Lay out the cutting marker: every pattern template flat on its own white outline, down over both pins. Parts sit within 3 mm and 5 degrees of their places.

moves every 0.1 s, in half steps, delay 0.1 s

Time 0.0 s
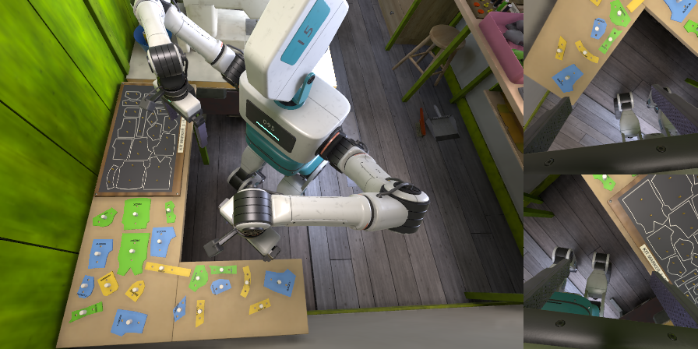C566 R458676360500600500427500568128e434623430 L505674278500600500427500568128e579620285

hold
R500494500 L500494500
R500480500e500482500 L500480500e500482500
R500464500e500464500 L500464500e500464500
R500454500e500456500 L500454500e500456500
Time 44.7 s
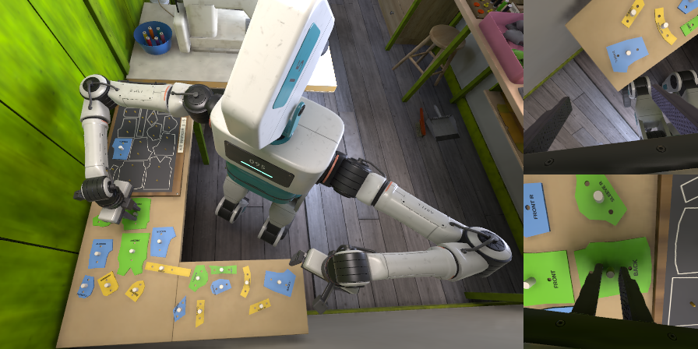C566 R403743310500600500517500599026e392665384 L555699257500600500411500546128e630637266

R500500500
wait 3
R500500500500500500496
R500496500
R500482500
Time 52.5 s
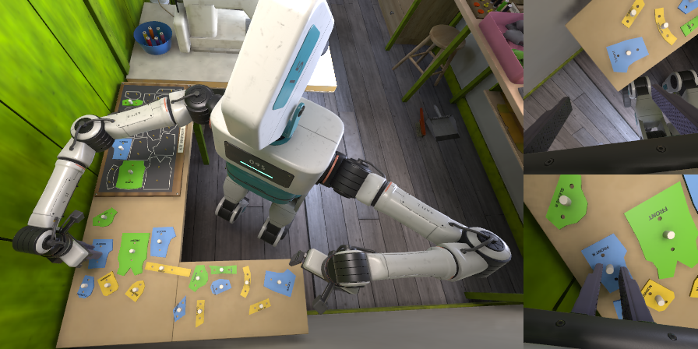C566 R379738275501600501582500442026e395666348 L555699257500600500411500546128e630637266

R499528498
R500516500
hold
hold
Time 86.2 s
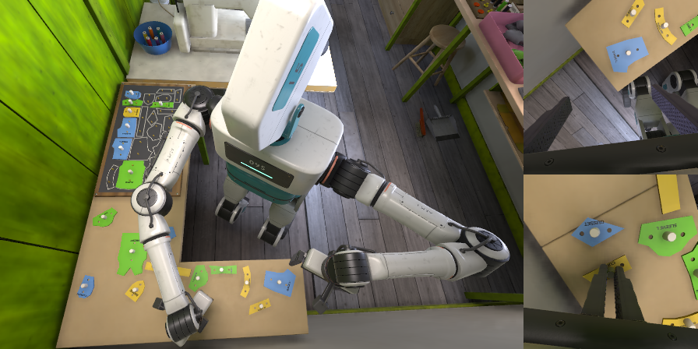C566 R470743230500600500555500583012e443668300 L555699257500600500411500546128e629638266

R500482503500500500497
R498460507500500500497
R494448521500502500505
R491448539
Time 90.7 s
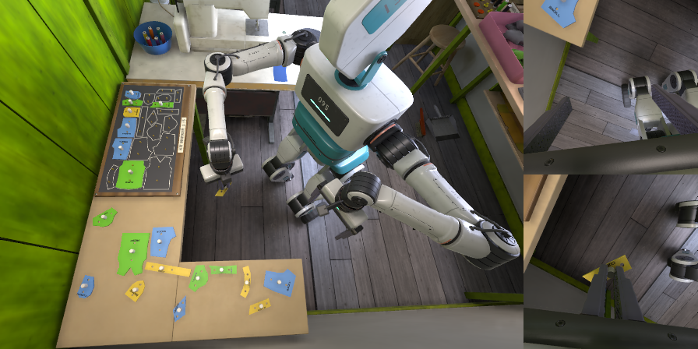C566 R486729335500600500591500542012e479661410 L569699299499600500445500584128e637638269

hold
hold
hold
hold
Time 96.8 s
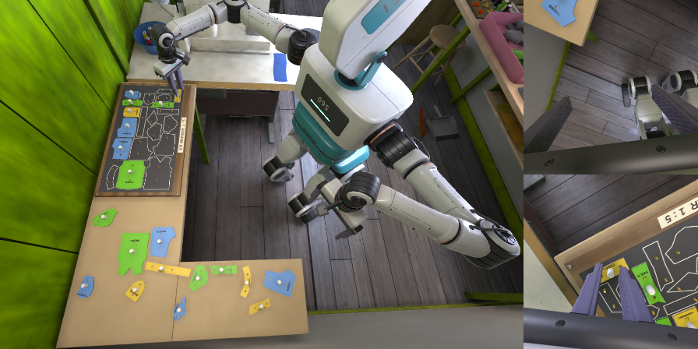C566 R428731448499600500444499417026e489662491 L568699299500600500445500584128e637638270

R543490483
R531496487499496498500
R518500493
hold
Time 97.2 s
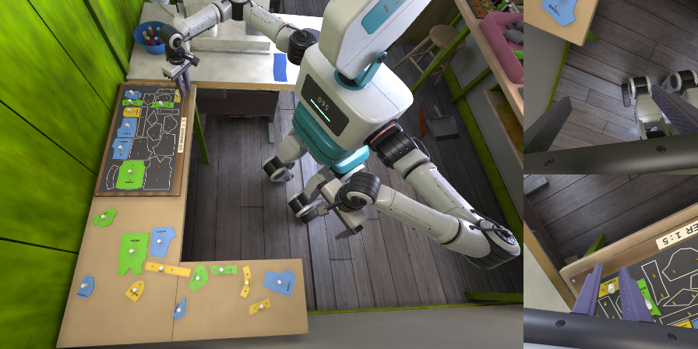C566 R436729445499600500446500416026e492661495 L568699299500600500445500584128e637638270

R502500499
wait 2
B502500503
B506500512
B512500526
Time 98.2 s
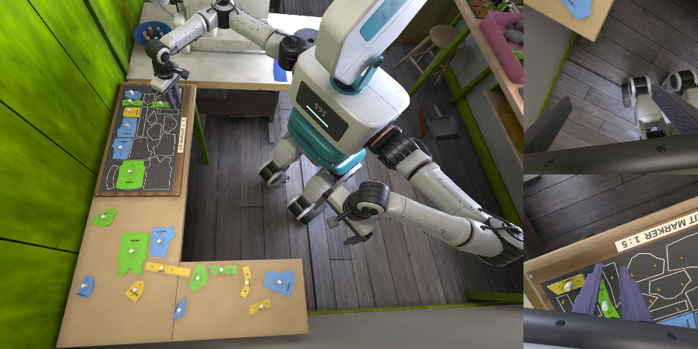C566 R427729422500600500457500410026e476661478 L574699292500600500436500577128e646638272

R499500498 B532502571
L502502499 B532502573
B532502573
B531502569
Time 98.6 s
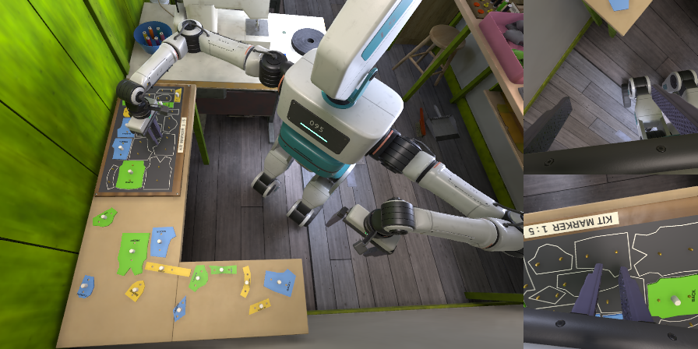C566 R415729376500600500477500403026e451661442 L586699282500600500421500561128e661638277

B528502562
B524502554
B519501544
R500500503 B513500531
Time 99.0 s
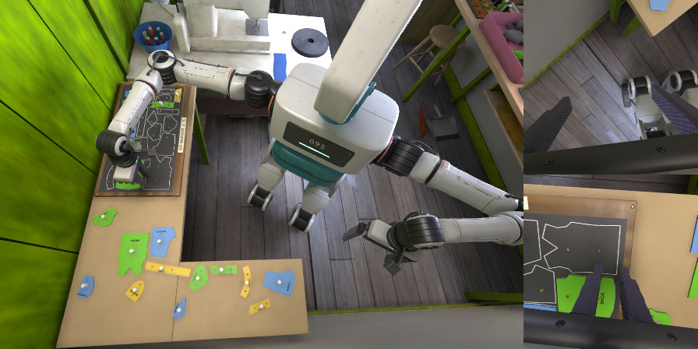C566 R413729330500600500498500400026e433661400 L601699274500600500410500543128e676638287

L498498501 B507500518
L498498501 B504500509
R500500503 B510500513
R500500503 B522501528
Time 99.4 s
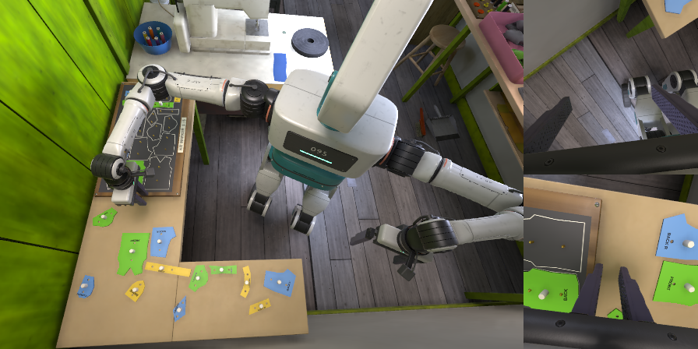C566 R414729320500600500503500400026e432661393 L604699274500600500408500539128e678638288

R499502496 B534502546
R502502493 B543502558
R502500496 L502502499 B547502564
B548503565
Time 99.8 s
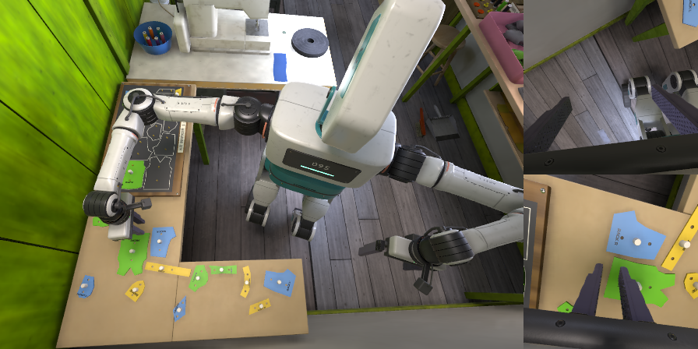C566 R417729289500600499515499401026e425661364 L611699266500600500404500527128e682638290

B544503560
B536502550
B525501536
R498498504 B513500518
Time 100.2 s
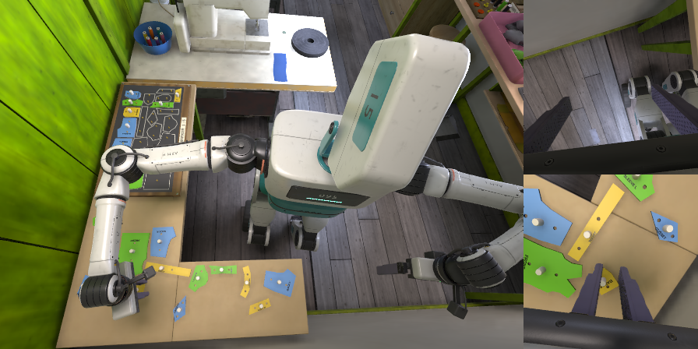C566 R428729244500600500533500406026e423661319 L624699257500600500400500509128e689638294

R498498504 L498498501
hold
R500500503
hold
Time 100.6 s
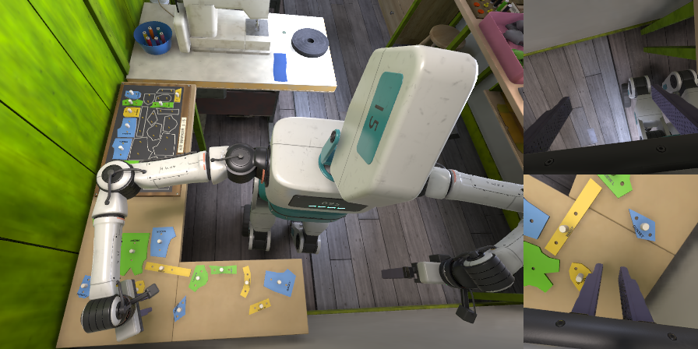C566 R431729237500600500536500407026e423661312 L626699256500600500400500506128e690638294

hold
hold
R494502502500492500500
R485504504500482500500
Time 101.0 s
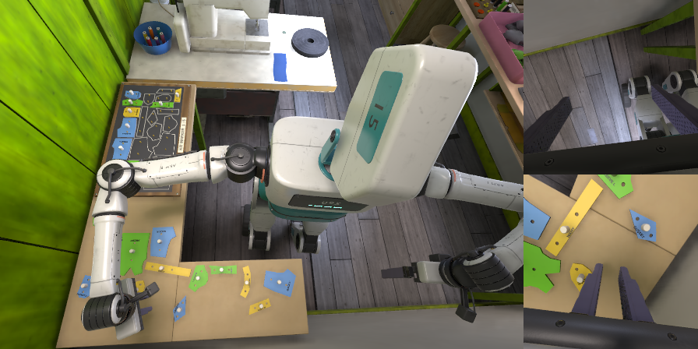C566 R431729237500600500538500408026e423661312 L626699256500600500400500506128e690638294

R475506508500470500500
R469506510500458500500
R462506513500446500500
R455504514500438500500
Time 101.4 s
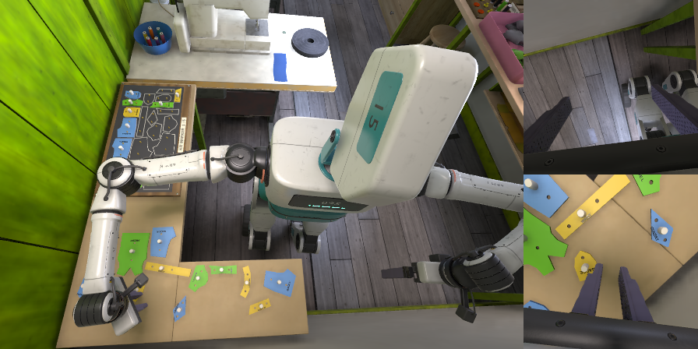C566 R424730239500600500565500424026e423661314 L626699256500600500400500506128e690638294

R450504515500436500500
R450502515500436500500
R452502514498434501500
R451500512498434501500
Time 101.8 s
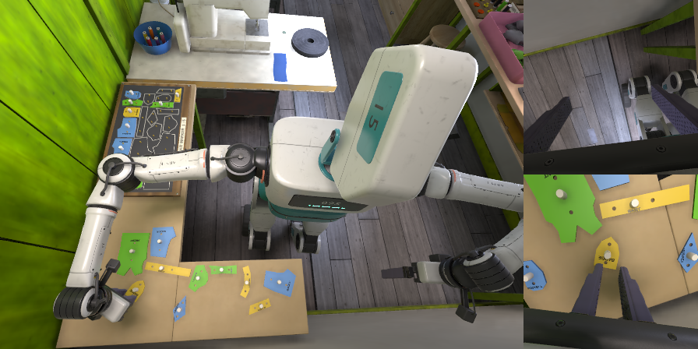C566 R414731242501600500590499457026e423661316 L626699256500600500400500506128e690638294

R451500512500434500500
R451500512500434500500
R451500509500434500500
R451500509501436502500
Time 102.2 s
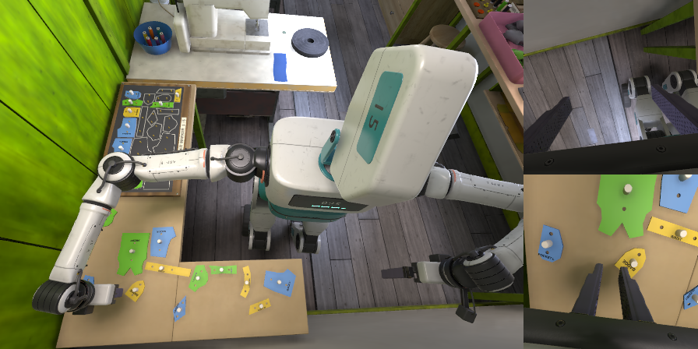C566 R403731245501600500600499506026e422662317 L626699256500600500400500506128e690638294

R451500509500436503500
R449500511498434501500
R448500509500434500500
R450500508500434500500
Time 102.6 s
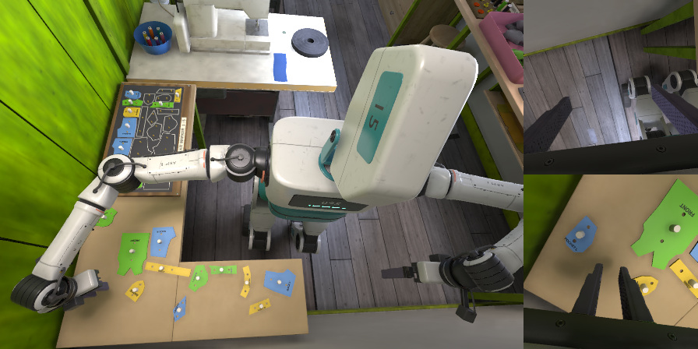C566 R392731247501600500585499553026e423662316 L626699256500600500400500506128e690638294

R451500507501434502500
R451500507500436503500
R455506506498442501500e505496475 Le500500500
R460512505500448500500
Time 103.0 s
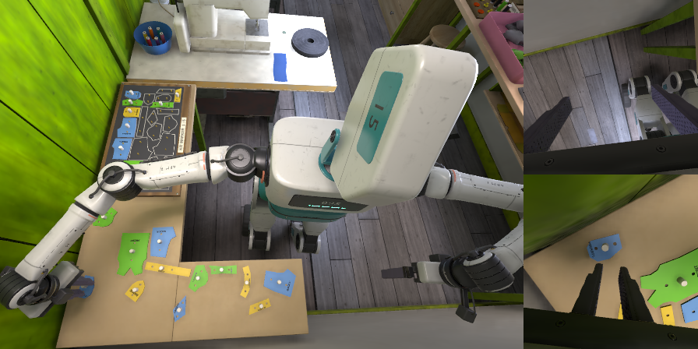C566 R381731249500600500551500586026e423663311 L626699256500600500400500506128e690638294

R468518503501460502500
R478528502500470503500
R486534501498482501500
R490536500500490500500
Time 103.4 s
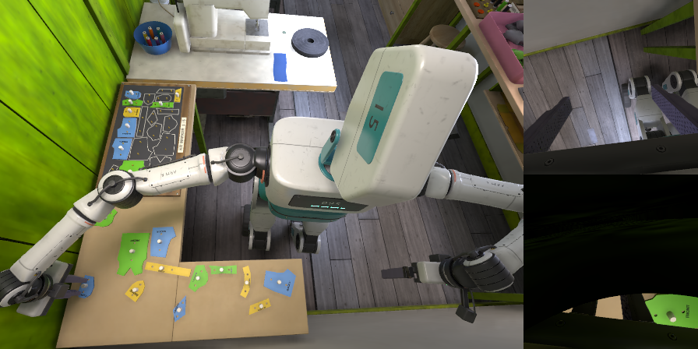C566 R375736249500600500525500597026e425663306 L626699256500600500400500506128e690638294

R496534498
R500528500
R500516503
hold
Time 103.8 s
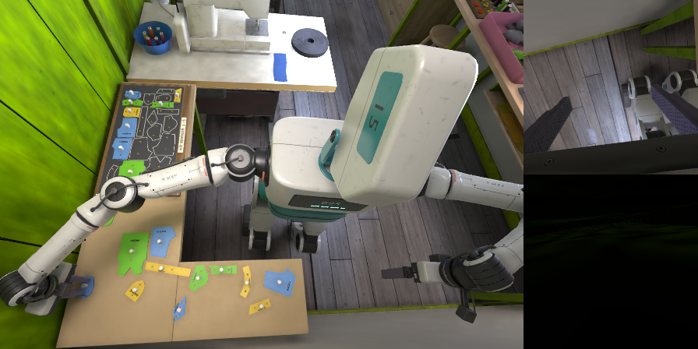C566 R375743249500600500522500598026e426666303 L626699256500600500400500506128e690638294

R500500500
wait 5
R500500503
hold
hold
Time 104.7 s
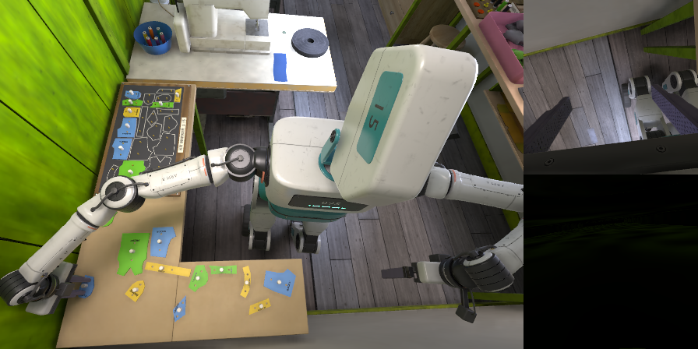C566 R375743250500600500522500598026e425666304 L626699256500600500400500506128e690638294

hold
R502500499500500500483
hold
hold
hold
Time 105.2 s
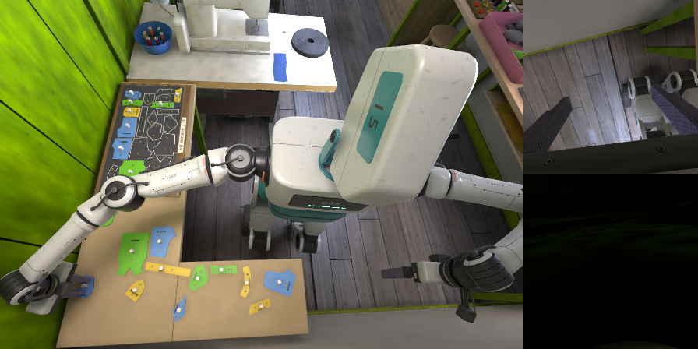C566 R375743250500600500522500598026e425666304 L626699256500600500400500506128e690638294

hold
hold
hold
R500496500500500500496
R501482502
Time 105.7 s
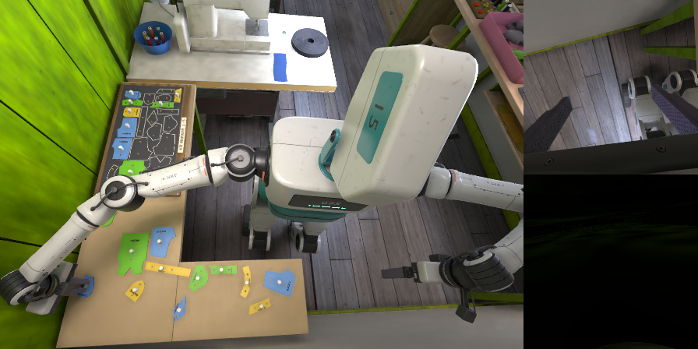C566 R375743250500600500522500598012e425666304 L626699256500600500400500506128e690638294

R505460506
R516448516500502500500
R532448536500504500500
R550458555500504500500
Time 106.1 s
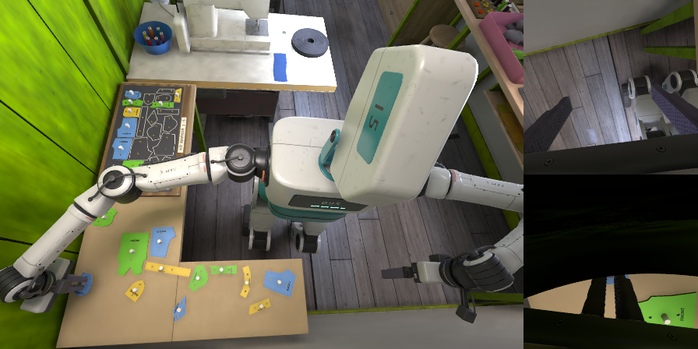C566 R377734252500600500523500597012e424663309 L626699256500600500400500506128e690638294

R566474570499506498500
R574486577500508497500
R568494573502506496500
R557500559502506496500
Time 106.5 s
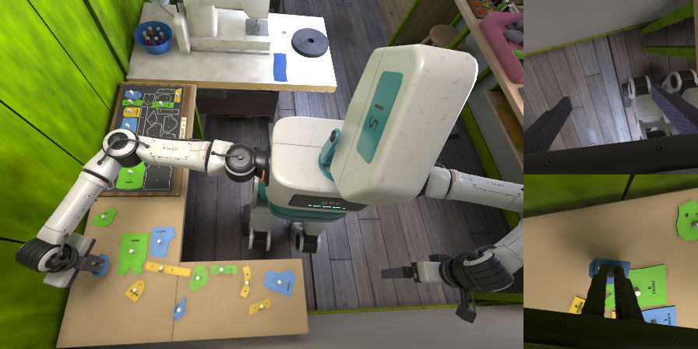C566 R391729267499600500528501596012e422659333 L626699256500600500400500506128e690638294

R541502544e509500552
R527502527
R513502513
hold
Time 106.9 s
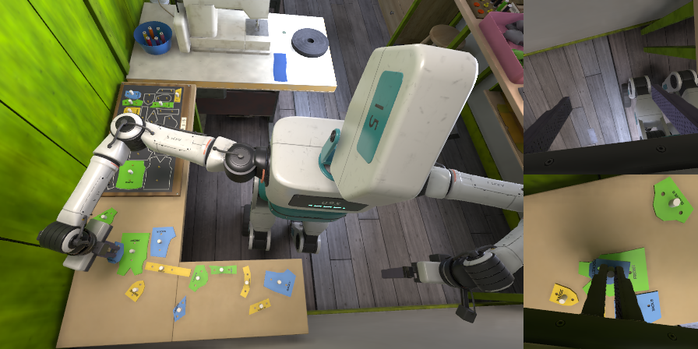C566 R399729276500600500530500596012e425658346 L626699256500600500400500506128e690638294

R500500500500502500500
hold
hold
B499500498
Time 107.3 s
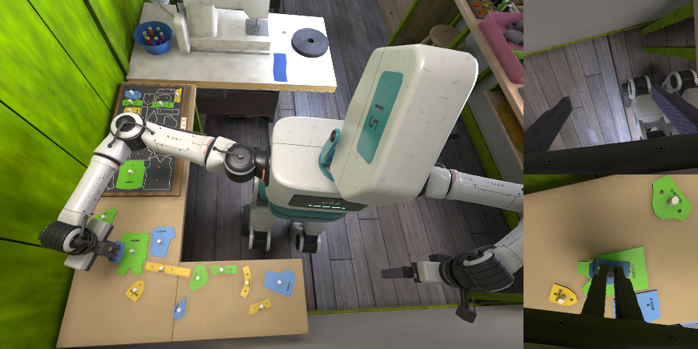C566 R399729276500600500530500595012e425658346 L626699256500600500400500506128e690638294

B498500488
B497500474
R497500503 B496500459
L497500500 B495500447
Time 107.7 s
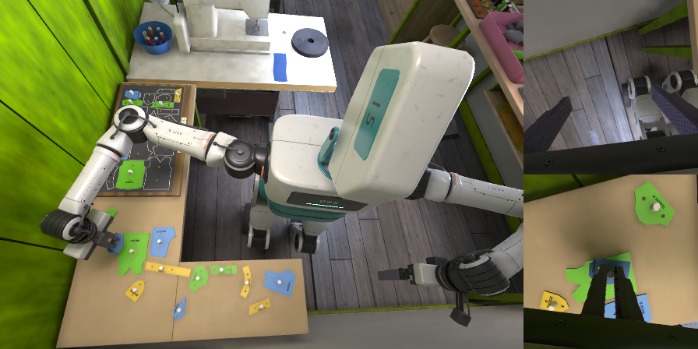C566 R396729285500600500535500594012e425658352 L622699253500600500401500511128e689638290

R500500503 B494501438
B493501432
R501500502 B493500430
B494500432
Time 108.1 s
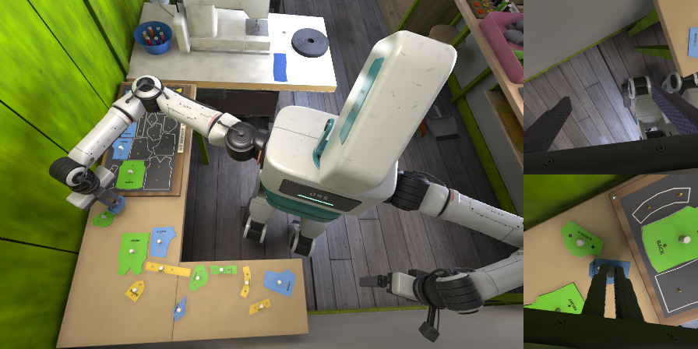C566 R390729322500600500553500585012e431658379 L605699246500600500405500530128e678637270

L499500498 B494500437
B494501445
B495501456
B497500469
